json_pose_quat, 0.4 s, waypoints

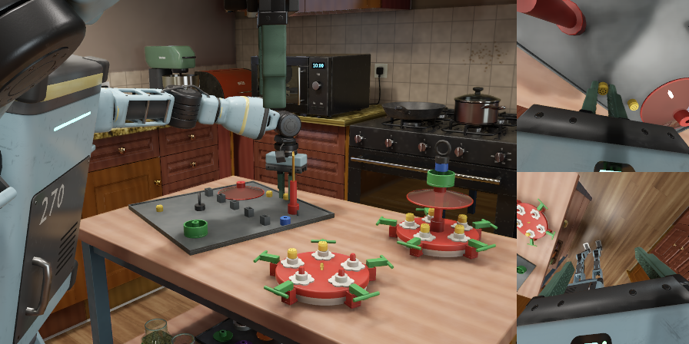R 423 -265 423, 0 0 -100, 0 -100 0, 110. L 504 633 32, 0 0 -100, -88 48 0, 18. Base. Camera 399 -795 473, 2 97 -25, 100 -2 -2
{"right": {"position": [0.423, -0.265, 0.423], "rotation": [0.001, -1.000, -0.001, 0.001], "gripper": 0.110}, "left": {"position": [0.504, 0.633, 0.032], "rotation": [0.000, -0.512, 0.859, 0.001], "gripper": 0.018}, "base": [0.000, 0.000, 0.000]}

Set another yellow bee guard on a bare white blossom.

{"right": {"position": [0.423, -0.266, 0.423]}, "left": {"position": [0.516, 0.570, 0.177], "rotation": [0.001, -0.465, 0.885, 0.002], "gripper": 0.000}}
